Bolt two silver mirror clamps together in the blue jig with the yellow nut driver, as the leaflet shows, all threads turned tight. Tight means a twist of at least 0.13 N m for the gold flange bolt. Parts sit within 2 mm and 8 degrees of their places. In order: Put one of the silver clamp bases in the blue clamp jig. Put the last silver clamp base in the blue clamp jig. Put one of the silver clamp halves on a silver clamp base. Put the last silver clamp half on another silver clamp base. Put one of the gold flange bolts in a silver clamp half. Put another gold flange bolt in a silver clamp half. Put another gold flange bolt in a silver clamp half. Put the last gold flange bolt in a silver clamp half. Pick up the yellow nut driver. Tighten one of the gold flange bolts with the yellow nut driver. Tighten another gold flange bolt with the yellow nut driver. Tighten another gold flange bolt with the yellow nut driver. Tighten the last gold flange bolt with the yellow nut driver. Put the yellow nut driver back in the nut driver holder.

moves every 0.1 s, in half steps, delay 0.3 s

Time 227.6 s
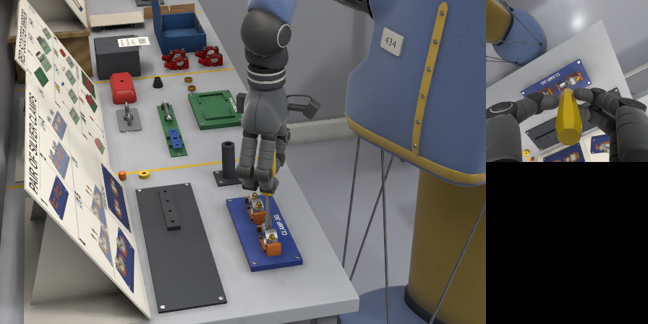C529 R506666536500600500468500405021t500477658i515520660m485520660e448550624

R502496499498404501500e511482502
R501498502498404501500t500500501
R503496500500404500500t500500501e512480503
R502498499500404500500
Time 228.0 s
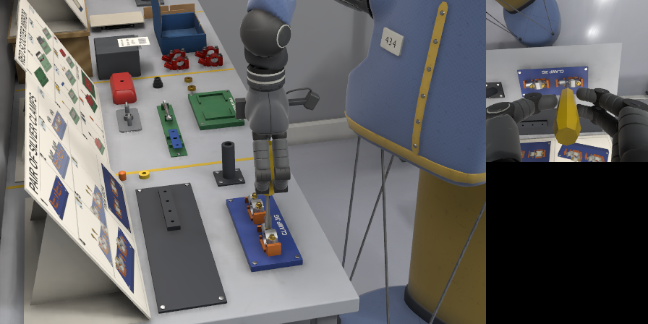C529 R506666536500600500529500404029t500473658i515525660m485525660e451546625

R500496497500404500500e514480502
R500498497498406501500
R502496499498406501500e514480502
R502496499500404500500
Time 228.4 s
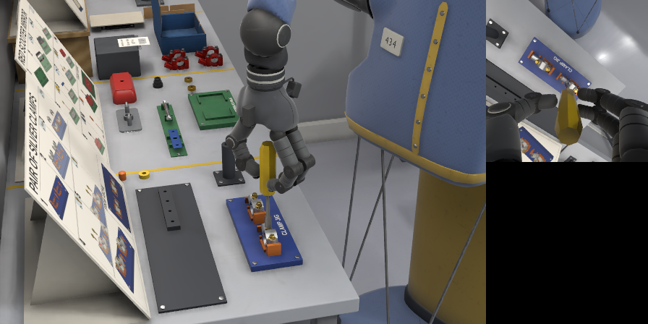C529 R506666536500600501585500447030t500473659i515525660m485526660e454542625

R503498498500404500500e516480501
R503498498498404501500
R504496499498402501500
R503498500500402500500e516480501
